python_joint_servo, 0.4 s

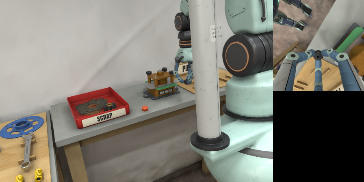R joints 4 6 137 1 30 -7, 302 -22 83, -1 0 -100, 100 3 -1, 19, tips 0 -18 146, 14 8 146, -15 9 146. Torso joints 280. Base. Camera -411 515 408, 86 -35 -38, -41 -91 -9
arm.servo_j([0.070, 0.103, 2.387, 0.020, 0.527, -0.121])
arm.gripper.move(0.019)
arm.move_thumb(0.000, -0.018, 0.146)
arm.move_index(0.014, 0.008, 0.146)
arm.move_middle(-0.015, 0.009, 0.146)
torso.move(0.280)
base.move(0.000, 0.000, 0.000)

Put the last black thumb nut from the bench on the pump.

arm.servo_j([0.018, -0.010, 2.280, 0.014, 0.755, -0.573])
arm.gripper.move(0.004)
arm.move_thumb(0.000, 0.000, 0.137)
arm.move_index(-0.008, -0.004, 0.131)
arm.move_middle(0.007, -0.004, 0.132)
